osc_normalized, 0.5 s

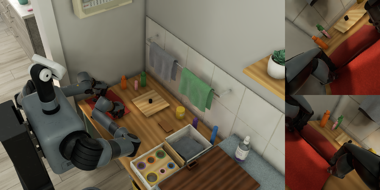R 444 238 21, -2 6 -100, 98 21 0, 4, tips 17 31 124, 24 48 124, 6 54 124, -13 47 121. L 453 430 21, 0 7 -100, -100 0 0, 3, tips 17 -27 123, 23 -47 124, 6 -47 124, -13 -47 121. Base. Camera -88 -843 1354, 40 59 -70, 83 -56 0

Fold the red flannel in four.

[-0.152, -0.335, 0.478, -0.006, 0.315, -0.002, 1.00, 0.002, 0.011, -0.002, 0.000, 0.000, 0.000, 0.000, -0.015, 0.004, 0.000, 0.000, 0.000, -0.146, -0.334, 0.495, -0.004, 0.301, 0.004, 1.00, 0.000, 0.000, 0.000, 0.000, 0.000, 0.000, 0.000, 0.000, 0.000, 0.000, 0.000, 0.000, 0.000, 0.000, 0.000]
